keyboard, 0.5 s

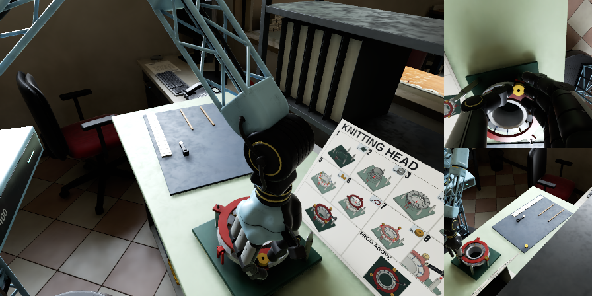R 88 512 345, 0 100 1, -96 1 -28, 19, tips 0 -21 176, 30 16 177, 0 21 179, -30 18 177. Base. Camera 632, 0 57 82, 100 0 0

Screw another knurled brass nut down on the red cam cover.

> e23 x15 thumb 0 -1 0 index 0 1 0
